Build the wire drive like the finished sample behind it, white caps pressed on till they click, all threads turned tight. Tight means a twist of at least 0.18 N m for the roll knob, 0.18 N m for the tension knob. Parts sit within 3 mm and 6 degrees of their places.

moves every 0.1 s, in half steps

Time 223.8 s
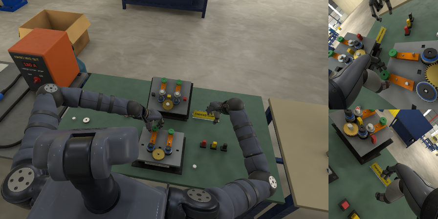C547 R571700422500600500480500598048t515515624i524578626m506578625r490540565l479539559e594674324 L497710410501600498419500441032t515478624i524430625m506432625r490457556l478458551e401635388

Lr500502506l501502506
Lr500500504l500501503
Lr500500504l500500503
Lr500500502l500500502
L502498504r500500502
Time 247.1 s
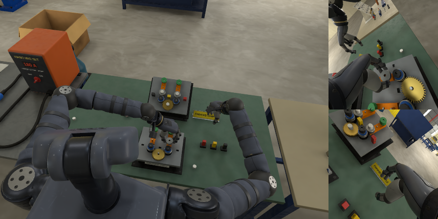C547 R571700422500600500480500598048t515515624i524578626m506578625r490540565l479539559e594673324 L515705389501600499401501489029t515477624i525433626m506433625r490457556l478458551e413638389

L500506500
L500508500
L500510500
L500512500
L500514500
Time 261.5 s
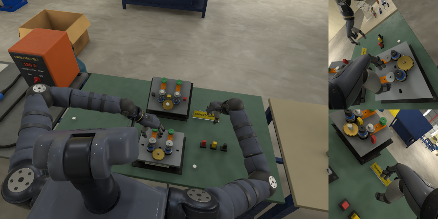C547 R571700422500600500480500598048t515515624i524578626m506578625r490540565l479539559e594674324 L494702393500600500401500489049t515486624i524421625m506423625r490459566l479461559e393634386

Lt500520501i495482501m499532468
Lt500522499i494479498m500526459
Lt500516498i494486497m501513468
Lm501503482
Lm500501492
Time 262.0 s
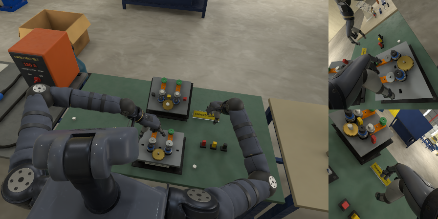C547 R571700422500600500480500598048t515515624i524578626m506578625r490540565l479539559e594674324 L494702393500600500401500489070t515511623i515395624m506456578r490459566l479461559e393634386

Lm500500496
hold
hold
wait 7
L482498507t500489502i500505502e484494495
L461498517500498500500t500483502i500511502e463496489
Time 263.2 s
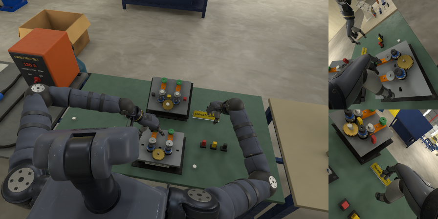C547 R571700422500600500480500598048t515515624i524578626m506578625r490540565l479539559e594673324 L492702394500600500401500489064t515506624i515398625m506456574r490459566l479461559e392633385

L438504525500490500500t500484501i500511501e442496480
L422512530500482500500t500489500i500512500
L410514535500476500500t500489500i500510500
L401516539500472500500t500486500i500511500
L397518540500472500500t500487500i500511500e425506455
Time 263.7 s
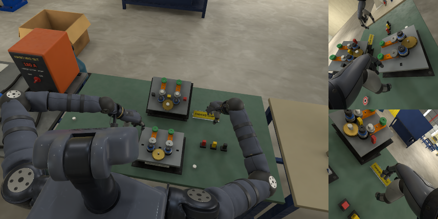C547 R571700422500600500480500598048t515515624i524578626m506578625r490540565l479539559e594674324 L469705403501600500405501469032t515484625i515417626m506456574r490459566l479461559e374634378

L397518540500472500500t500491500i500511500e430504453
L399518541500472500500t500497500i500512500e434506451
L399518541500472502500t500497499i500505499e442510452
L399518541500472502500t500499500i500504500e451508453
L397518540500472500500t500497499i500505499e455508453
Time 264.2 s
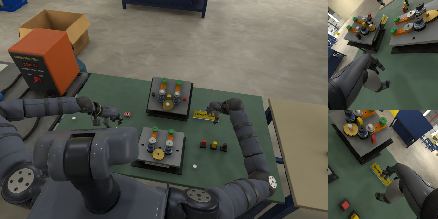C547 R571700422500600500480500598048t515515624i524578626m506578625r490540565l479539559e594674324 L442710414500600500416501446019t515477624i515429625m506456574r490459566l479461559e357636365

L397518540500472500500t500490498i501512498m500500497r500500498l500500498
L397516541500470500500t500498500i500502500m501500500r500501500l500500501
L399518541500470502500t500494499i500505499m500500499r500500499l500500499
L399518541500472502500t500504501i499494501m500500502r500500501l501500501
L399518539500472500500e480504469
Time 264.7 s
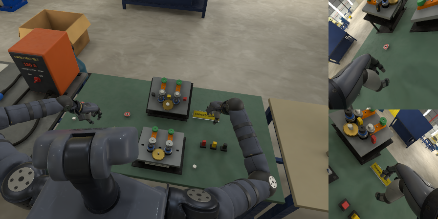C547 R571700422500600500480500598048t515515624i524578626m506578625r490540565l479539559e594674324 L414715425500600500433500426012t515472624i515434625m506457574r490460565l479461559e347639353

L397518540500472500500e482504477
L397518540500472500500e487504483
L399518539500472502500e491506487
L409514539500474502500t500501500e495502492
L418514534500478500500
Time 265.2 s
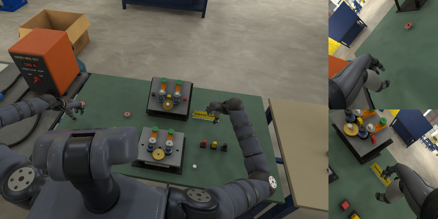C547 R571700422500600500480500598048t515515624i524578626m506578625r490540565l479539559e594674324 L390719435500600500452500412016t515475624i515431625m506457574r490460566l479461559e344640349

L432512527500484500500
L447510520500490502500
L471504512
hold
L500500500
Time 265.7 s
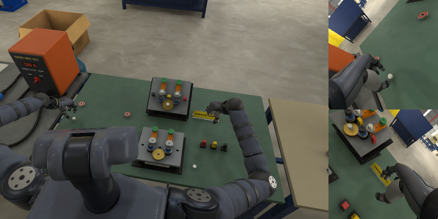C547 R571700422500600500480500598048t515515624i524578626m506578625r490540565l479539559e594673324 L378721439500600500459500409017t515476624i515431625m506457574r490460566l479461559e344642349

hold
L502502498
L502512500
L502524502
L502530502
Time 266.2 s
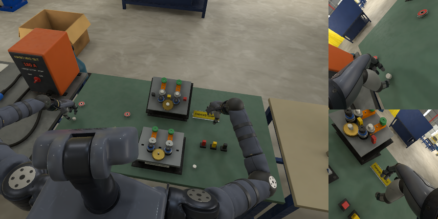C547 R571700422500600500480500598048t515515624i524578626m506578625r490540565l479539559e594673324 L379724439500600500459500409017t515476624i515431625m506457574r490460566l479461559e345642349

L502528500
L500522500
L500516500
hold
L500502500
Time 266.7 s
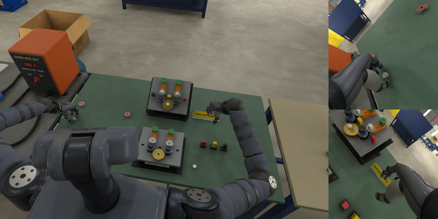C547 R571700422500600500480500598048t515515624i524578626m506578625r490540565l479539559e594673324 L379729439500600500459500409017t515476624i515431625m506457574r490460566l479461559e346644351

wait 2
Lt500496500i500505500
hold
Lt500496500i500505500
Lt500496500i501505500
Lt500496500i501505500
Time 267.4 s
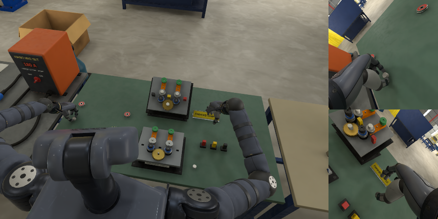C547 R571700422500600500480500598048t515515624i524578626m506578625r490540565l479539559e594673324 L379729439500600500459500409008t515470624i516438625m506457574r490460566l479461559e346644351

Li501505500
Lt500496500i500503500
Lt500497499i500504499m500500499
Lt501492498i501509497m500500497r500500498l500500498
Lt501488496i502513495r500500497
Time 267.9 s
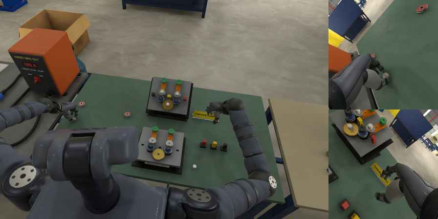C547 R571700422500600500480500598048t515515624i524578626m506578625r490540565l479539559e594673324 L379729439500600500459500409006t515469624i516440626m507456573r490460565l479461559e346644351

L506492498m500500497l500500497
L518480493t501486496i502512496m500500497r500500497
L537472485500502500500m500500497r500500497l501499498
L559474478500504500500m500500497r500500497l501499498e498484498
L578476472500508500500e500482502
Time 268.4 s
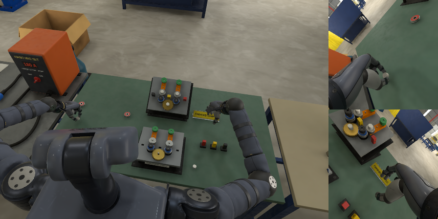C547 R571699422500600500480500598048t515515624i524578626m506578625r490540565l479539559e594673324 L389724436500600500457500410004t515468624i516441625m507456568r490460560l479460555e345642350

L592480467500510500500t502487496m500500497r500500497l500500498e505486508
L598480463500512500500e507492512
L600480463500512498500m500500497r500499497l500500498e511494517
L602478463500512498500
L602480463498512500500
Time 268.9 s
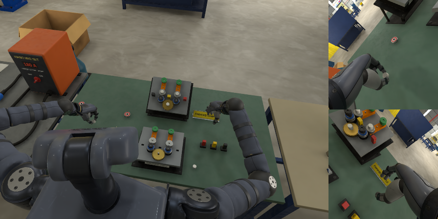C547 R571700422500600500480500598048t515515624i524578626m506578625r490540565l479539559e594673324 L412718427500600501449501414004t515468624i516441625m507456564r491459557l479460552e348639354

L600480463498512500500m500499498r499499499l500499499
L600480465500512500500
L600480463500512500500e533494540
L600480463500512500500r500498499e543492547
L600480463500512500500e545492547
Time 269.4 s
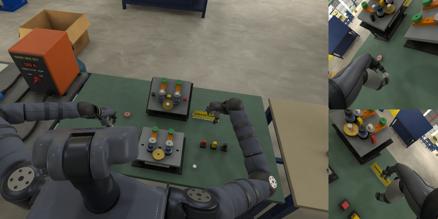C547 R571699422500600500480500598048t515515624i524578626m506578625r490540565l479539559e594673324 L442713416500600500439500421005t515468624i516441625m507455563r490457556l478459551e356639364

L600480463500512498500e554494548
L600478463500510498500
L600478463500510500500
L600480463500512500500
L600480463500512500500
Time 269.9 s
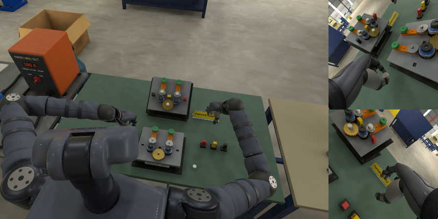C547 R571700422500600500480500598048t515515624i524578626m506578625r490540565l479539559e594673324 L468707407500600500431500428005t515468624i516441625m507455563r490457556l478459551e372638377

L600480463500512500500e581490542
L600480463500512500500e585486538
L600478465500512500500e591486534
L600478465500512498500
L598480463500512498500
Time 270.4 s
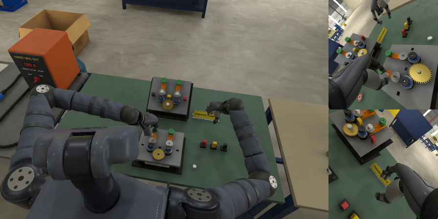C547 R571699422500600500480500598048t515515624i524578626m506578625r490540565l479539559e594673324 L495702397500600500423500436005t515468624i516441625m507455563r490457556l478459551e395635386

L596484463500510500500
L588488468500510500500e589492510
L576498472500508500500
L553512480
L525524490500502498500
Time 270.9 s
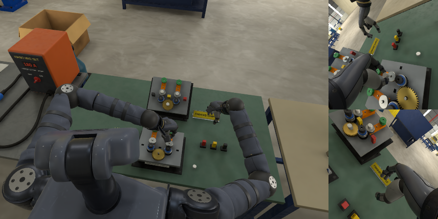C547 R571700422500600500480500598048t515515624i524578626m506578625r490540565l479539559e594674324 L514701390499600500419500441005t515468624i516441625m507455563r490457556l478459551e416635389

L504528498
hold
hold
hold
hold
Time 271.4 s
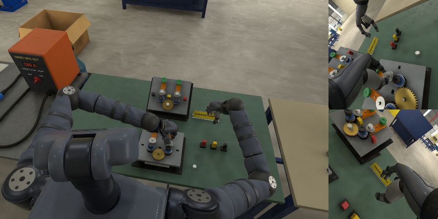C547 R571700422500600500480500598048t515515624i524578626m506578625r490540565l479539559e594674324 L515704390500600500419500441005t515468624i516441625m507455563r490457556l478459551e417638389

L502502500500500502500
L502506500
L502508500
L500508498
L500508498
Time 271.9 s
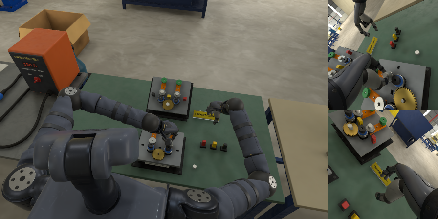C547 R571700422500600500480500598048t515515624i524578626m506578625r490540565l479539559e594674324 L515706389499600500419499441005t515468624i516441625m507455563r490457556l478459551e418639389

L500508500
L500506500
L500506500
L500506500
L500506500
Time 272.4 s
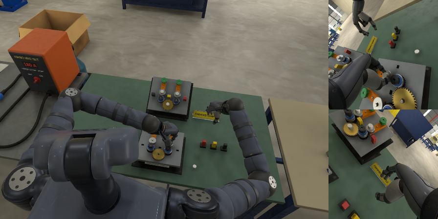C547 R571700422500600500480500598048t515515624i524578626m506578625r490540565l479539559e594674324 L515708390499600500419499441005t515468624i516441625m507455563r490457556l478459551e418640389

hold
hold
Lt502491497i501509497
Lt500497499i500503499
Lt500501500i500499500
Lt500502500i500498500
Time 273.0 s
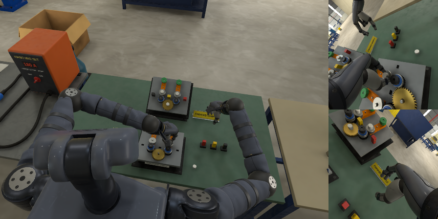C547 R571700422500600500480500598048t515515624i524578626m506578625r490540565l479539559e594674324 L515708389499600500419499441007t515469624i516439625m507455563r490457556l478459551e418640389

Lt500503500i500497500
Lt500504500i500496500
Li499494500m500501505r500502504l500500503
Li499494500m500501504l500501503
L498496500i499497500m500500506r500502507l501502506
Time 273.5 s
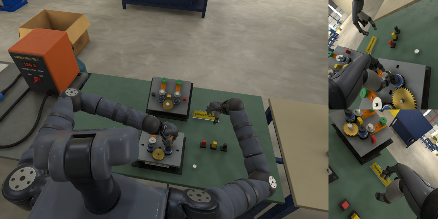C547 R571700422500600500480500598048t515515624i524578626m506578625r490540565l479539559e594674324 L515708389499600500419499441014t515473624i515432625m507456567r490459559l478459554e418640389

L498482500m500500503r500500504
L502468502i500501500r500500504l500500503
L511474507502500498500m499500502l500500502
L521488515r500500502
L519498515m500500502
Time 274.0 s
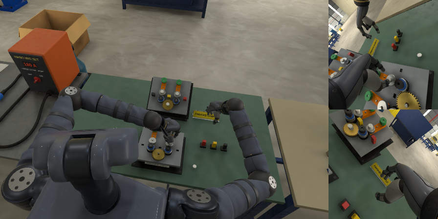C547 R571699422500600500480500598048t515515624i524578626m506578625r490540565l479539559e594674324 L518703392500600501419501441014t515474624i515432625m506456570r490459565l479461559e419638389

L513502509m500500502r500501501l500500501
L504508504m500500502r500501501e510496499
L500514500m500500502e506500500
L500516500500500500500m500500502e502510502
L500518500m500500502
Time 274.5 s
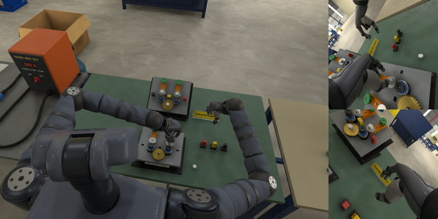C547 R571699422500600500480500598048t515515624i524578626m506578625r490540565l479539559e594673324 L519705392500600501419500441014t514474624i515432625m506457573r490460566l478461559e421638389

Lt501500501
L498516500
L498506502
L496494500t502501501
L485492489
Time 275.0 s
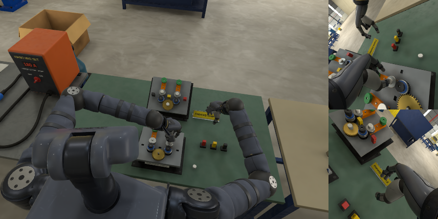C547 R571700422500600500480500598048t515515624i524578626m506578625r490540565l479539559e594673324 L519704392500600500419500441014t515474625i515432625m506457574r490460566l478461559e421638389

L472494478
L477502482t499500500
L489510493
L500518500
L502524502
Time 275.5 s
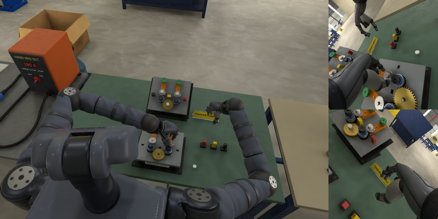C547 R571699422500600500480500598048t515515624i524578626m506578625r490540565l479539559e594673324 L515706390500600500419500441014t515474625i515432625m506457574r490460566l478461559e417639389

L502516500
hold
hold
hold
Lt500494499i500504500
Lt500493499i500505500
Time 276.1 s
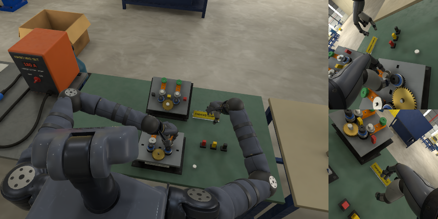C547 R571700422500600500480500598048t515515624i524578626m506578625r490540565l479539559e594673324 L515708389500600500419500441013t515473625i515433625m506457574r490460566l478461559e417641389

Lt500494500i500505500
Lt500496500i500505500
Lt500502500i500505500
Lt500499500i500501500
Lt501491498i501507498m500500499r500500499l501500499
Lt502484495i503514495m500500497r500500497l501500497
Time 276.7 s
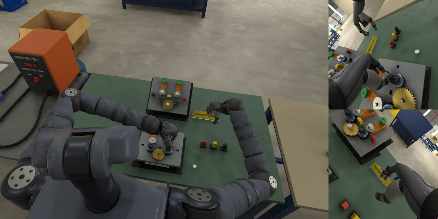C547 R571700422500600500480500598048t515515624i524578626m506578625r490540565l479539559e594673324 L515708389500600500419500441005t515468625i515439626m506457574r490460566l479461559e417641389

Lt502480493i503518493
L500494500t502482494m500500497r500500497l500500497
L500490500t502482494i503518493m500500497r500500497l500500498
L500490500m500500497l500500498
Lm500500497r500500497l501499498e500490502
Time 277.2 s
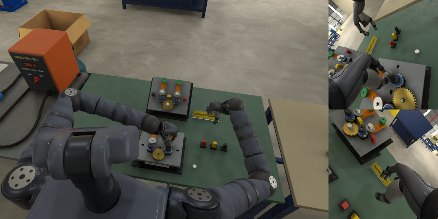C547 R571700422500600500480500598048t515515624i524578626m506578625r490540565l479539559e594673324 L515707390500600500419500441004t515467624i517440625m506456569r490460561l479460555e417640389

hold
Lm500500497r500499497l500499498
hold
Rt500497501i499504501m499495498 Lm500500497l500500498
Rt499489501i496513501m499483489
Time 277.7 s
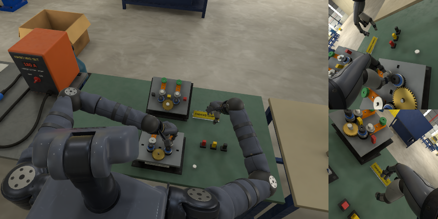C547 R571700422500600500480500598049t515515625i524580626m506577625r490540565l479539559e594673324 L515707390500600500419500441004t515467624i517440625m507456565r490459557l479459552e417640389

Rt500480500i494518500m499470471 Lt502481493m500499498r499499499l500499499
Rt500478498i494521497m500473458
Rt501483498i495514497m501486466
Rt500491498m501496481 Lr500498499
Rm501499492
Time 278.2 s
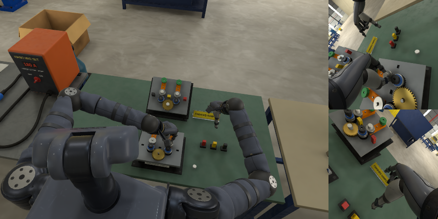C547 R571700422500600500480500598072t515488623i516605624m506544578r490540565l479539559e594673324 L515707390500600500419500441004t515467624i517440625m507455563r490458556l478458551e417640389

hold
hold
Rt500504501i500496501 Lt502483494i502516494
Rt500515502i499485502 Lt501492498i501507498
Rt500516501i499484501 Lt500501500i500499500
Rt500513500i500487500 Lt500502500i500498500
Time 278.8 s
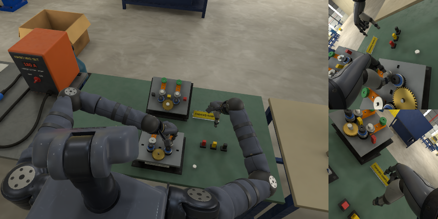C547 R571700422500600500480500598053t515500625i515592626m507544574r490540565l479539559e594673324 L515707390500600500419500441006t515468625i517439626m507455563r490457556l478458551e417640389

Rt500510500i500489500 Lt500502500i500497500
Rt500514500i500488500 Lt500503500i500496500
Rt500514500i500488500 Lt500506500i499493500m500501504r500501502l500501501
Rt500511500i500488500 Lm500500506r500502506l500501503
Rt500508500i500495500 Li499497500m500500506r500501504l500501503
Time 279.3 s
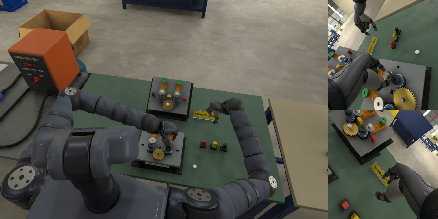C547 R571700422500600500480500598025t515519624i515573625m507544574r490540565l479539559e594673324 L515707390500600500419500441015t515474625i516432626m507456567r490458558l478459552e417639389

Rt500502500i500496500 Li499499500m500500506r500503504l501501506
Rt500503500 Lm500501505r500502504
Rt500502499i500495499 Ll501501504
Rt500501500i500499500
R509496487t500501500 L494486500m500500501r500500502
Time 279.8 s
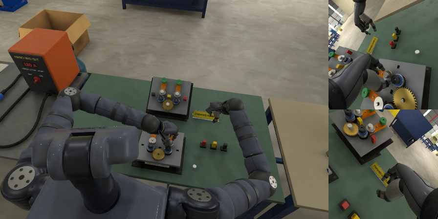C547 R571700422500600500480500598017t515524624i515568625m507544574r490540565l479539559e594673324 L515707390500600500419500441017t515475625i515431626m507457573r490461564l479461559e417639389

R520492469 L484470503r500499501
R534488445 L462466507500498500500r500499501
R543484431500498500500 L437474513500494500500
R552480420500496500500 L413482518500490500500e417478490
R556480412 L397488523500488500500
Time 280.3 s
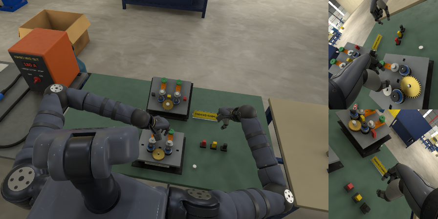C547 R581696408500600501479499598017t515524624i515569626m507544574r490540565l479539559e602668309 L502700392500600501422501438017t515475625i515431626m507457574r490460566l479461559e404634388

R560480408498498500500e538430393 L393490524498486500500
R561478405498496500500e532396391 L393488522498484500500
R560480408 L397490519500484500500
R552480414500496500500e508334413 L401494517500486502500
R550478418500496500500e487334429 L401492515500486502500
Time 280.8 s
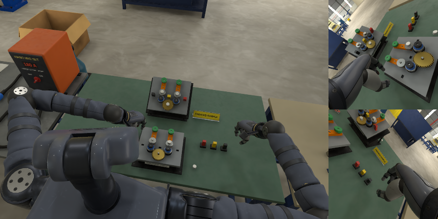C547 R595692385500600500476500597017t515524624i515569626m507544574r490540565l479539559e609638282 L477698397501600500430501429017t515475625i515431626m507457574r490460566l479461559e378632380

R560478413 L397492515500486500500
R562480407498498502500 L393492512500486500500
R563478405 L390490510498484502500
R563480405500498502500 L392490506498484502500e420498422
R561480405500496500500 L392490504500484502500e424502413
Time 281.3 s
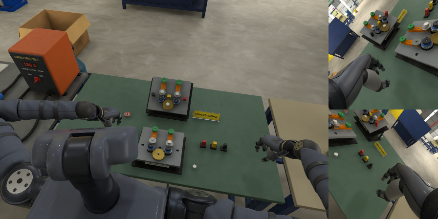C547 R612686359500600501474499597017t515524624i515569626m507544574r490540565l479539559e601614264 L446695401500600500442500419017t515475625i515431626m507457574r490460566l479461559e354633361

R560480408 L392490502500484500500e433508409
R560480408498496500500 L390492500500484500500
R560478408498496500500 L390490500500484500500
R562480407498496500500 L391490496500484502500
R562480409e483518461 L393490494500484502500
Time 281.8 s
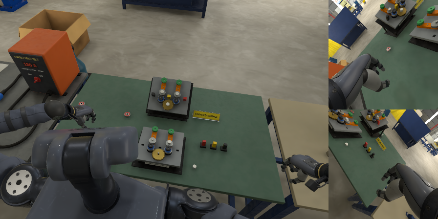C547 R627680337500600501471499596017t515524624i515569626m507544574r490540565l479539559e594613249 L419693401501600500453501412017t515475625i515431626m507457574r490460566l479461559e338637335

R558482414498498500500e488522469 L393490492500486502500
R551484422498496500500e490514479 L393490490498486500500
R541486435 L399492489498486500500
R529490456 L409494492500488500500
R515496481 L425496493500492502500
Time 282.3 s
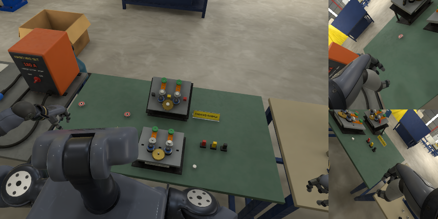C547 R640676315500600501469499595017t515524624i515569626m507544574r490540565l479539559e591617244 L389690398501600500466501406017t515475625i515431626m507457574r490460566l479461559e333643311

L448496496500494502500
L476498498e501512484
hold
hold
hold
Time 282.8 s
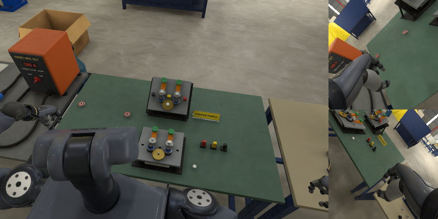C547 R641676315500600500469500595017t515524624i515569626m507544574r490540565l479539559e592617244 L382690397500600501468500405017t515475625i515431626m507457574r490460566l479461559e333646306

B503500500
B514500500
R500500502 B529500500
B544500501
B553500501
